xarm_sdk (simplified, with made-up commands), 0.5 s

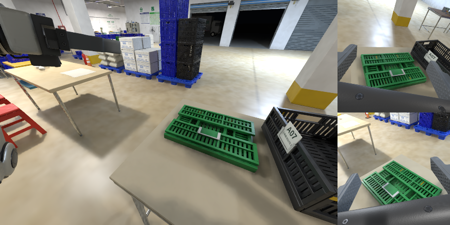R 376 -287 406, 82 52 -24, 56 -82 12, 110. L 385 195 426, 72 -66 -20, -67 -74 4, 110. Base. Head 9 36. Camera 127 15 455, 80 13 -58, 16 -99 0
right.set_servo_cartesian([375.7, -287.2, 406.1, 153.8, -74.7, 59.6])
right.set_gripper_position(850)
left.set_servo_cartesian([384.6, 194.7, 426.5, 168.2, -78.0, -30.6])
left.set_gripper_position(850)
base.move(0.0, 0.0, 0.0)
head.move(9.3, 35.5)

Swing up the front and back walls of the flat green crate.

right.set_servo_cartesian([375.9, -287.5, 405.9, 153.9, -74.7, 59.5])
left.set_servo_cartesian([384.3, 194.6, 426.7, 168.4, -78.0, -30.7])
base.move(38.3, -4.9, -13.6)
